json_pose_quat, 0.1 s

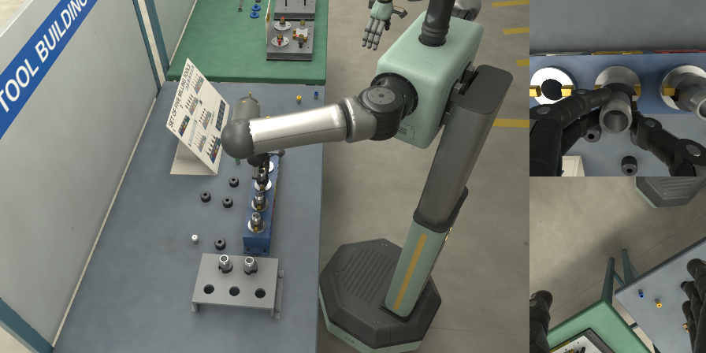R 373 -428 363, 0 0 -100, 0 100 0, 126, tips 0 -75 145, 23 74 147, 0 74 147, -23 74 147. L 459 259 143, 1 -4 -100, -41 91 -4, 17, tips 0 16 144, 23 -14 145, 0 -18 146, -23 -78 145. Base. Camera -229 1071 1346, 42 -51 -75, -81 -59 -5
{"right": {"position": [0.373, -0.428, 0.363], "rotation": [0.001, -0.001, -1.000, -0.001], "gripper": 0.126, "thumb": [0.000, -0.075, 0.145], "index": [0.023, 0.074, 0.147], "middle": [0.000, 0.074, 0.147], "ring": [-0.023, 0.074, 0.147]}, "left": {"position": [0.459, 0.259, 0.143], "rotation": [0.002, 0.209, -0.978, 0.021], "gripper": 0.017, "thumb": [0.000, 0.016, 0.144], "index": [0.023, -0.014, 0.145], "middle": [0.000, -0.018, 0.146], "ring": [-0.023, -0.078, 0.145]}, "base": [0.000, 0.000, 0.000]}

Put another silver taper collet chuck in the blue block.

{"right": {"rotation": [0.001, 0.000, -1.000, -0.001]}, "left": {"position": [0.459, 0.259, 0.141], "rotation": [0.000, 0.209, -0.978, 0.022], "gripper": 0.002, "thumb": [0.000, -0.012, 0.129], "index": [0.023, 0.006, 0.136], "middle": [0.000, 0.011, 0.132]}}
